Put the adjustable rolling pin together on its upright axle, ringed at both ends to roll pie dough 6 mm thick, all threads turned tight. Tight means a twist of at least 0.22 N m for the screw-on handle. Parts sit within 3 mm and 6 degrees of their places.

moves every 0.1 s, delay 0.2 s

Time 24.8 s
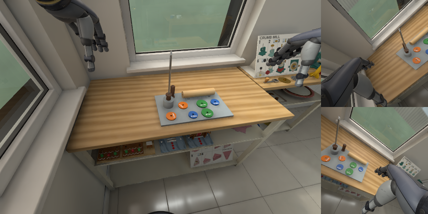C545 R592552338500600500494500600096t515488623i521606624m504606625r487607622l472604602e634553265 L459539333500600500506500400096t515512623i521394624m504394625r487393622l472396602e390520280

hold
B504500501
B516500502
B531500505
B544500507
B553500509
B557501509
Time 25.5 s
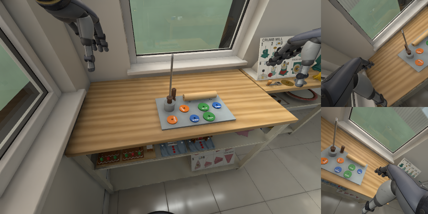C545 R592551338500600501494499600096t515488623i521606624m504606625r487607622l472604602e635553263 L459538333500600501506501400096t515512623i521394624m504394625r487393622l472396602e390520279

B556501509
B550500507
B540500505
B526500505
B512500503
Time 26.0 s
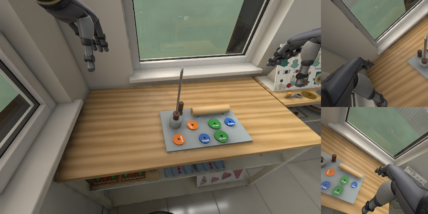C545 R592552338500600500494500600096t515488623i521606624m504606625r487607622l472604602e635552262 L459539333500600500506500400096t515512623i521394624m504394625r487393622l472396602e390519277

hold
hold
hold
hold
hold
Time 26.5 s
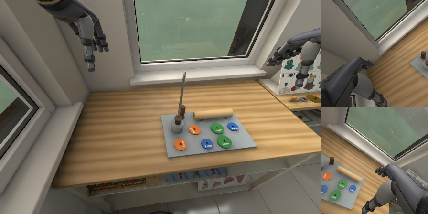C545 R592552338500600500494500600096t515488623i521606624m504606625r487607622l472604602e634553266 L459539333500600500506500400096t515512623i521394624m504394625r487393622l472396602e390520280

hold
hold
hold
hold
hold
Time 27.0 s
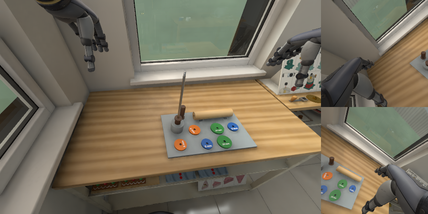C545 R592552338500600500494500600096t515488623i521606624m504606625r487607622l472604602e634553265 L459539333500600500506500400096t515512623i521394624m504394625r487393622l472396602e390520280

R500497500 L500497500
R500491499e500492500 L500491499e500492500
R500485499e500484499 L500485499e499484500
R500480500e500479499 L500480500e499479500
R500476500e500477501 L500476500e501477500
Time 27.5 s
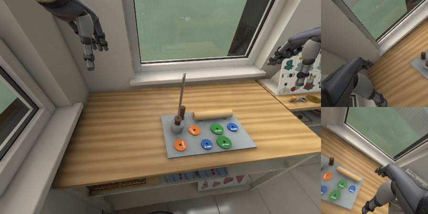C545 R592551338500600500494500600096t515488623i521606624m504606625r487607622l472604602e634554265 L459538333500600500506500400096t515512623i521394624m504394625r487393622l472396602e390520279

R500473500e499477503 L500473500e502477500
R500476500e499479503 L500476500e501479500
R500481500e500481500 L500481500e500481500
R500482500e500481500 L500481500e500481500
R500482499e500481499 L500482500e499481500
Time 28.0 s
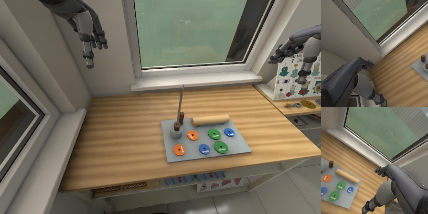C545 R592550338500600500494500600096t515488623i521606624m504606625r487607622l472604602e634553266 L459537333500600500506500400096t515512623i521394624m504394625r487393622l472396602e390520280

R500479499e500480500 L500479499e500479500
R500478500e500479500 L500479499e500479500
R499480500e500479500 L500480500e500480500
R499480500e500480500 L500480500e500480500
R500480500e500480500 L500480500e500480500
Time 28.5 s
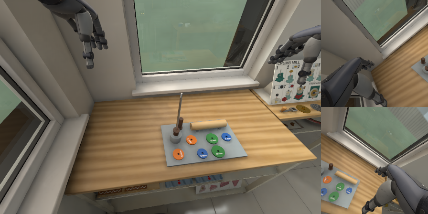C545 R593550338500600500494500600096t515488623i521606624m504606625r487607622l472604602e634553266 L459537333500600500506500400096t515512623i521394624m504394625r487393622l472396602e390520280

R500480500e500480499 L500480500e500480500
R500482500e500481499 L500481500e499481500
R500483500e501481498 L500483500e499481500
R500488500e502483496 L500488500e498484500
R500494499e501490497 L499494500
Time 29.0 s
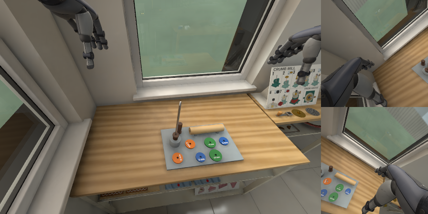C545 R592551338500600500494500600096t515488623i521606624m504606625r487607622l472604602e634553266 L459537333500600500506500400096t515512623i521394624m504394625r487393622l472396602e390520280

hold
L500500500
R500499501
hold
hold
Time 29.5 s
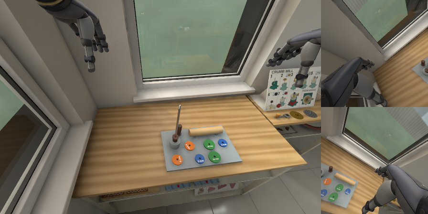C545 R592552338500600500494500600096t515488623i521606624m504606625r487607622l472604602e635553265 L459539333500600500506500400096t515512623i521394624m504394625r487393622l472396602e390520280

Lm500503500
Li498500500m500520498r500513502l500503502
Li496500500m500547483r500546492l502524507
Li495500500m502555459r502561468l506556494
Lm502538455r503548450l507560465
Li498500500m502514468r502520455l504536454
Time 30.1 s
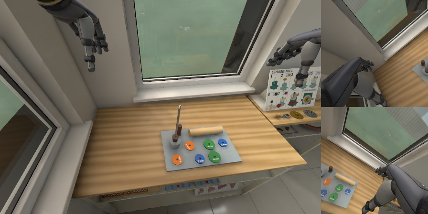C545 R592552338500600500494500600096t515488623i521606624m504606625r487607622l472604602e634553265 L459539333500600500506500400090t515512623i519394624m504419621r487413623l472403606e390520280

Ll501508468
Ll500499486
Lt500499500i500502500r500499498l501499494
L504507499500501500500t500490501i500510501l501500497
L509517499t500486501i500513501
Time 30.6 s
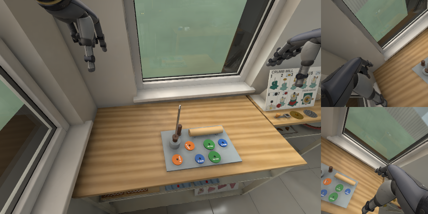C545 R592552338500600500494500600096t515488623i521606624m504606625r487607622l472604602e634553265 L459539333500600500506500400072t515512623i515395624m506456575r490460567l478461563e390520280

L516529499500502500500t500485501i500515501
L522538498500503500500t500494500i500507500
L525543498500504500500t500494500i500505500
L526544498500504500500t500492500i500506500m500500499r500500499l500500499e509512515
L525545497500504500500t500498500i500501500m500501500l500500499e511512515
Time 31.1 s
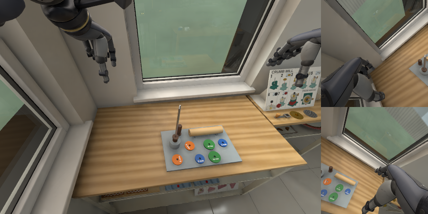C545 R592552338500600500494500600096t515488623i521606624m504606625r487607622l472604602e635553265 L465551333500600500503500400047t515496624i515412625m506456574r490460566l479461560e391523283

L525545497500504500500t499500500m500501500l501500500e513514517
L526544498500504499500t500502500m500500501e515516518
L526544498501504499500m500499500r500500501e517516518
L525545497501504500500
L525545497500504500500
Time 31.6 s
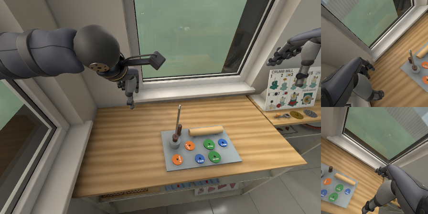C545 R592552338500600500494500600096t515488623i521606624m504606625r487607622l472604602e634553265 L479575332500600500495500400042t515493624i515414625m506457574r490460566l479461559e398531293

L526545497500504500500
L526545498500504500500
L525545498500503500500e523522515
L524545498501503499500e525524513
L524545497501504499500e524527511
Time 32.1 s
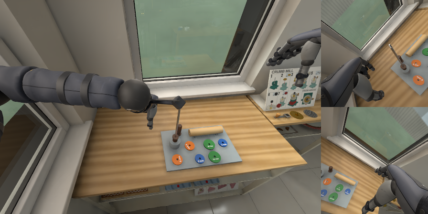C545 R592552338500600500494500600096t515488623i521606624m504606625r487607622l472604602e634553265 L494600331500600500487500401043t515493624i515414625m506456574r490460566l479461560e410543303

L524545496500504500500e524529510
L523546496500504500500e524530507
L522546496501504499500e524528505
L521547495501504499500
L521546495500503500500
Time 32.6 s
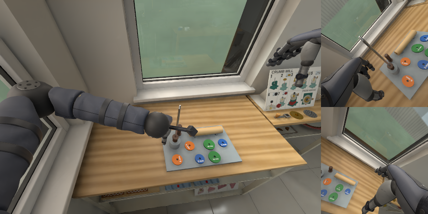C545 R592552338500600500494500600096t515488623i521606624m504606625r487607622l472604602e635553265 L507626329500600500481500402043t515493624i515414625m506456574r490460566l479461560e423558309

L520546495500503500500
L519547495501504500500e523529497
L517545495501503500500e521527495
L514542496500502499500e518528493
L509534497500502499500e512522494
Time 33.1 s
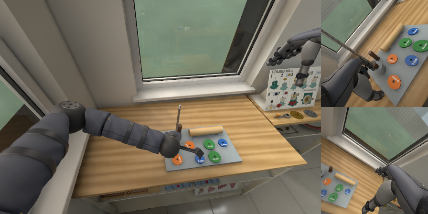C545 R592552338500600500494500600096t515488623i521606624m504606625r487607622l472604602e634553265 L519652327500600501474501404043t515493624i515414625m506456574r490460566l479461560e436574309

L503524499e504519494
L500512500e499513495
L499504500e499507497
hold
hold
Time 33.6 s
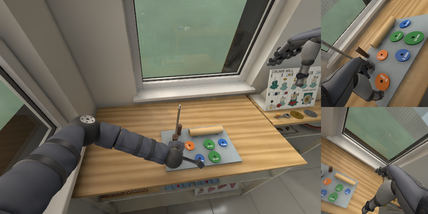C545 R592552338500600500494500600096t515488623i521606624m504606625r487607622l472604602e634553265 L523668326500600501471501404043t515493624i515414625m506456574r490460566l479461560e442586306

hold
hold
hold
L499499500
hold
hold
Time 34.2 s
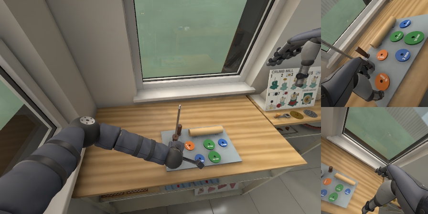C545 R592552338500600500494500600096t515488623i521606624m504606625r487607622l472604602e634553265 L523668326500600501471501404043t515493624i515414625m506456574r490460566l479461560e441586306

L500507501
L500514501
L500517500
L500517500500499500500
L500514500
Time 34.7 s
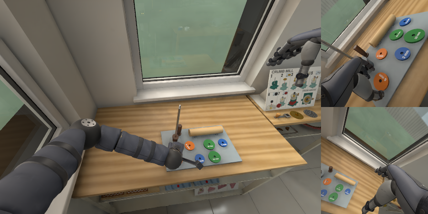C545 R592552338500600500494500600096t515488623i521606624m504606625r487607622l472604602e634553265 L523672326500600501471501404043t515493624i515414625m506456574r490460566l479461560e442588305

L500509500
L499504500
Le499504498
L499502499t500499500
hold
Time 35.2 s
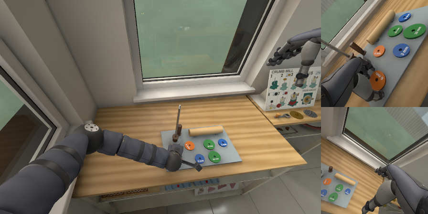C545 R592552338500600500494500600096t515488623i521606624m504606625r487607622l472604602e634553265 L523677326500600501472501404043t515493624i515414625m506456574r490460566l479461560e443592303

Lt500496500i500505500
Lt500495500i500506500
Li500506500
Li500505500
Lt500495500i500505500
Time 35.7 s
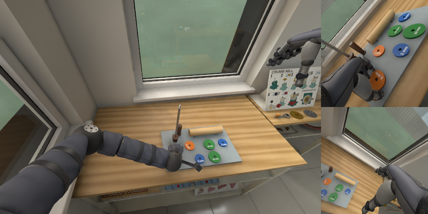C545 R592552338500600500494500600096t515488623i521606624m504606625r487607622l472604602e634553265 L523677326500600501472501404040t515492624i515418625m506456574r490460566l479461560e443593303

Li500505500
Lt500500501i500505500
Li500505500
Li500505500
Lt500497500i500501500m500500499r500500499l500500499
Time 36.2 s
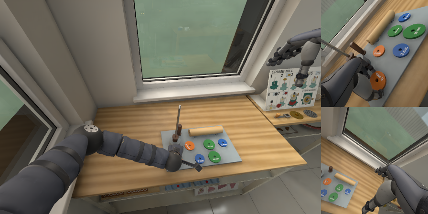C545 R592552338500600500494500600096t515488623i521606624m504606625r487607622l472604602e634553265 L523677326500600501472501404036t515490625i515423625m506456574r490460566l479461560e443593303

Lm500500498r500500498l500500498
Lm500500497r500500497
Li500502500l500499498
Lt499496500r500499498
hold
L499501500
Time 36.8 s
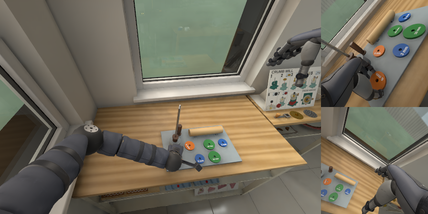C545 R592552338500600500494500600096t515488623i521606624m504606625r487607622l472604602e634553265 L523677326500600501472501404035t515490625i515424625m506456571r490459563l479460557e443593303

L499498500
L499492501
L500480501
L500470500500501500500
L499461502500503501500e492475510
L498453504500504501500e490468512
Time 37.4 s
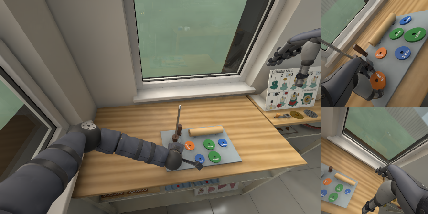C545 R592552338500600500494500600096t515488623i521606624m504606625r487607622l472604602e634553265 L523671326500600501472501404035t514489625i515423626m506456571r490459563l479460557e441591304

L497449505500505500500e488465511
L497449505500505500500e487464509
L497449506499505500500e488464507
L497449506499505500500
L497449505500506500500
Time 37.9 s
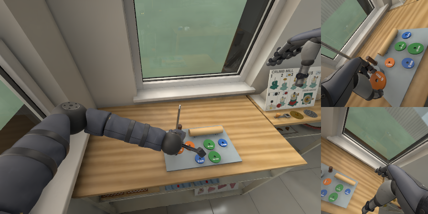C545 R592552338500600500494500600096t515488623i521606624m504606625r487607622l472604602e634553265 L522645328500600501464501407035t514489625i515423626m506456571r490459563l479460557e435574309

L497449505500506500500e488466501
L497449505500505500500t501497499i500504499m500500499e489466500
L497449506500505500500e490467498
L497449506499506500500
L498450509499506500500
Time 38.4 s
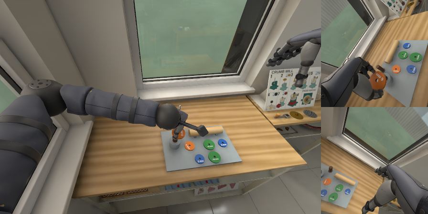C545 R592552338500600500494500600096t515488623i521606624m504606625r487607622l472604602e635553265 L520617331500600501455501411035t515489624i515424625m506456571r490459563l479460557e429556310

L500454519500508501500
L502461528500511501500
L505473535500512500500
L506485536500512499500e506499501
L504500523500508500500
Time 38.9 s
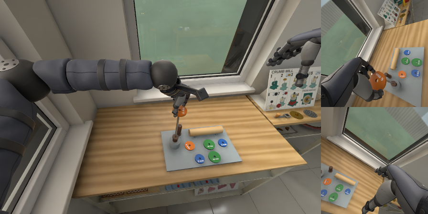C545 R592552338500600500494500600096t515488623i521606624m504606625r487607622l472604602e634553265 L520592342499600501441500420035t515490624i515424625m506456570r490459563l479460557e425543309

L501509509
L500509501
hold
hold
hold
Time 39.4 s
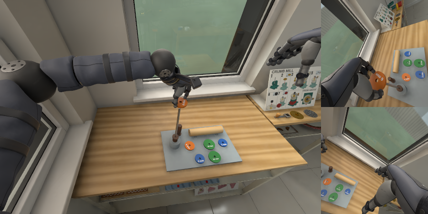C545 R592552338500600500494500600096t515488623i521606624m504606625r487607622l472604602e634553265 L521592350500600500433500425035t515490624i515424625m506456570r490459563l479460557e427544309

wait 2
L500504499
L500508499
L500510500
L500509500
L500509500
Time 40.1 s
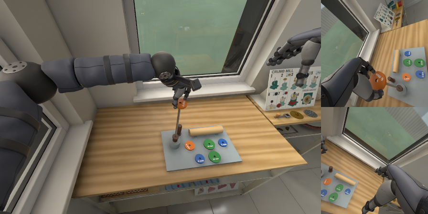C545 R592552338500600500494500600096t515488623i521606624m504606625r487607622l472604602e634553265 L521594350499600501433500425035t515490624i515424625m506456570r490459563l479460557e427545309

L500509500
L500509500
L500509500
hold
hold
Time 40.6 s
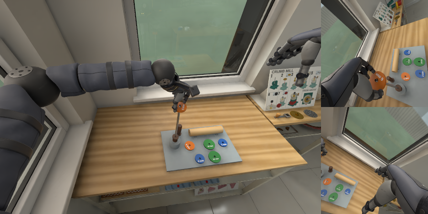C545 R592552338500600500494500600096t515488623i521606624m504606625r487607622l472604602e634553265 L521599350500600501433500425035t515490624i515424625m506456570r490459563l479460557e427548310

Lt499496500i501503500
L499500499
hold
L500500500499500499500
L500501501497500497500
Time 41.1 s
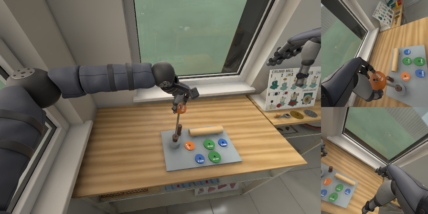C545 R592552338500600500494500600096t515488623i521606624m504606625r487607622l472604602e634553265 L521601350500600501433500425035t514489624i515424625m506456570r490459563l479460557e427549310

L498503501495500494500
L497504501493500491500
L497506502491500488500
L497507502489501487500
L497507502488501487500t501497500
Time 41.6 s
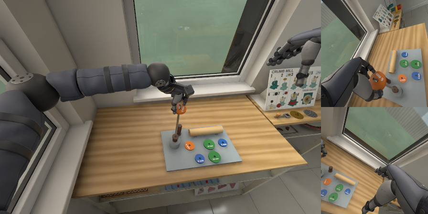C545 R592552338500600500494500600096t515488623i521606624m504606625r487607622l472604602e634553265 L521602350508599494433501425034t514489624i515424625m506456570r490459563l479460557e424553309

L497507502488500487500e490519496
L497510502489500487500
L498520501493500490500
L499533500496500495500
L500541500
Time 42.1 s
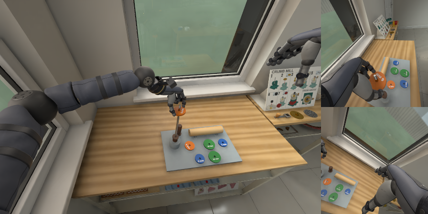C545 R592552338500600500494500600096t515488623i521606624m504606625r487607622l472604602e634553265 L520606350532591473433502426035t514489624i515424625m506456570r490459563l479460557e418564307

L500545500
L500547499501500501500e505521496
L500548499e506519496
L500547499501499501500e508521495
L500546500502499501500
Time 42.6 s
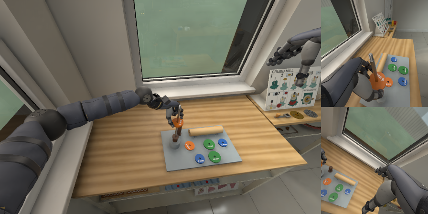C545 R592552338500600500494500600096t515488623i521606624m504606625r487607622l472604602e634553265 L520628350535589470433502426035t515489624i515424625m506456570r490459563l479460557e419578304

L500541500502500501500
L500534499501500501500
L500524500
L500515500
L500506500
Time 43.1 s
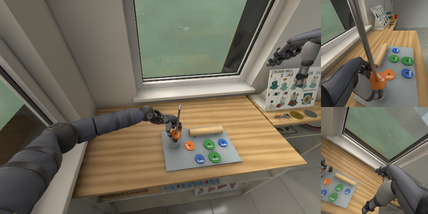C545 R592552338500600500494500600096t515488623i521606624m504606625r487607622l472604602e634553265 L520652350534590472433502425035t515489624i515424625m506456570r490459563l479460557e424590301

hold
L499500500
hold
hold
hold
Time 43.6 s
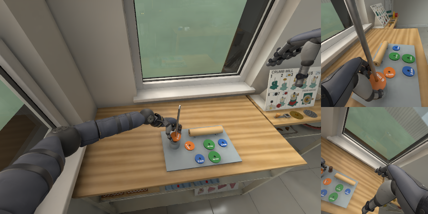C545 R592552338500600500494500600096t515488623i521606624m504606625r487607622l472604602e634553265 L520656350534590472433502425035t515489624i515424625m506456570r490459563l479460557e425592301

Rr500499500
Ri501500500m501500500r500480501l501492504
Ri502500500m502500500r501448487l503463506
Ri502500500r502438457l507439486
Rr502460447l506448460
Rl504475456
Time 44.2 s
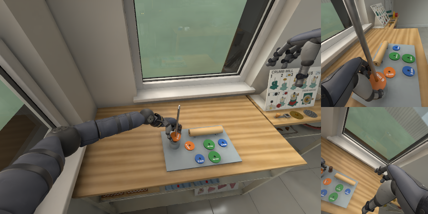C545 R592552338500600500494500600096t515488623i523605624m505606625r488566616l474578609e634553265 L520656350534590472434502425035t515489624i515424625m506456570r490459563l479460557e425592301

Rr501499488l501496474
Rr500500498
R499502500t500504501i500493501m500496500r500500497l500501495 Lt501498500i500502500
R497511503t500512501i500485501m500488500 Lt500499500i500501500
R495523507i501486501m500488500 Lt500501500i500499500
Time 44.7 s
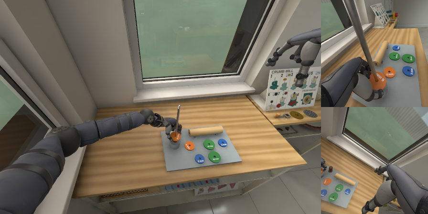C545 R592552338500600500494500600096t515488623i523605624m506606625r490540569l479539563e634553265 L520656350534590472434502425035t515489624i515424625m506456570r490459563l479460557e425592301

R493537511500499500500t500513500i501489500m500488500 Lt499502500i500498500
R491546514t500512500i500496500m500488500 L499500501t500504500i500497500
R490550516500499500500t500506500i500496500m501494500 L492498508t500505500i500496500
R489551516500498500500t500505500i500496500m501495500 L483495515t500503500i500493500m500500502r500500502l500500501
R488551516t500505500i500498500m500498500 L477493520t500499500i500494500m500500503
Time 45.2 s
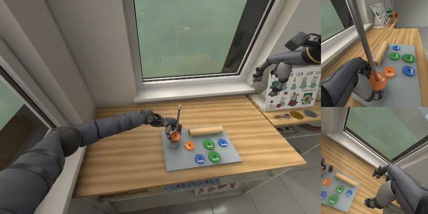C545 R589570344500600500493500600066t515507624i524587626m506587625r490540566l478540560e635556263 L520656351534590472433502425039t515492624i515421625m506456570r490459563l479460557e425592301

R488551516501499500500t501518499i499493500m500492499r500500497l501500498 L474492521499499498500t500499500r500500502l500500502
R489551516501499500500t500506500i500497500m500497500r500500499l501500500 L474491516496497493500t500499500m500500502
R490551515t500496500i500500499m500501500r500500501e495512510 L475490509492494488500r500501501
R489551515500499500500i500502500e494513511 L477490504491493486500l501501501e482510488
R489551516i500502500m500502500e493516513 L479491502491493485500e484510487
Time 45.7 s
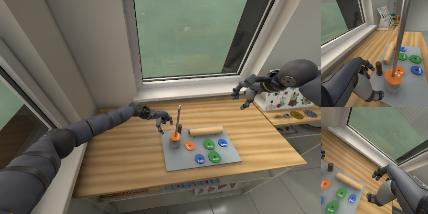C545 R583598352500600500490500600048t516518624i523581626m506581625r490540565l479540559e634563265 L507651360541586470436504423043t515493624i515414625m506456574r490459565l478460559e421593299

R489551516501499500500 L481491501491493485500
R490551515501498500500 L481491501491493485500
R490551515 L482491501491493485500
R489551516500499500500 L481492500491493485500
R489551516500499500500 L481492500491493485500
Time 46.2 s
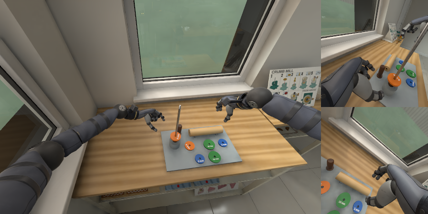C545 R577627361500600500488500599058t515511624i524583625m506584625r490540566l479540560e630572272 L497645361567565465449507414043t515493624i515414625m506456574r490460566l479461560e413599292

R489550515501499500500 L481491500491493485500
R491548513501499500500e483521513 L482491500491493485500
R493545511e483518512 L482492500491493486500
R496534507 L483492500492494486500
R498522502 L485493499493494487500
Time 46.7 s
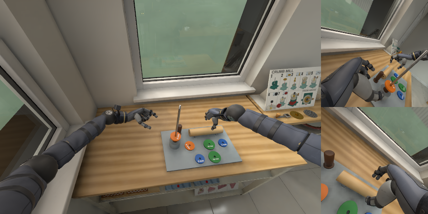C545 R571655369500600500486500599058t515511624i524583625m506584625r490540566l479540560e620585280 L487639361587537467463504407043t515493624i515414625m506456574r490460566l479461560e408606283

R501510500 L489495499494495491500
L493496499496497494500
L497498500
R500500500 L499500500
hold
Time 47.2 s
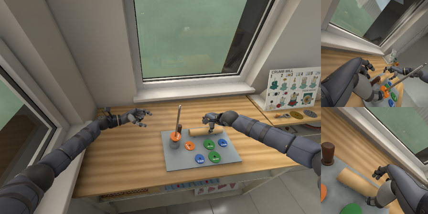C545 R571663370500600500486500599058t515511624i524583625m506584625r490540566l479540560e616590282 L481636361594518472472500404043t515493624i515414625m506456574r490460566l479461560e406610278

hold
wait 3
L501500499
hold
hold
L500500500
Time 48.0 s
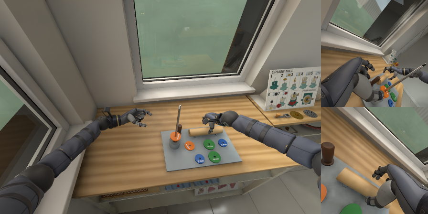C545 R570663370500600500486500599058t515511624i524583625m506584625r490540566l479540560e616590282 L481636361594518472471500404043t515493624i515414625m506456574r490460566l479461560e406610278

hold
R500504500 L500500500500500499500
R500511500
R500518499500499500500
R500521499
R500519500
R500513500
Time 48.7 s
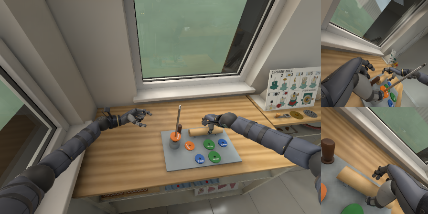C545 R571668370500600500486500599058t515511624i524583625m506584625r490540566l479540560e615592282 L481636361595517472471501404043t515493624i515414625m506456574r490460566l479461560e407611277

R500507499
R500503499
hold
hold
Rt500505500i500496500m500496500
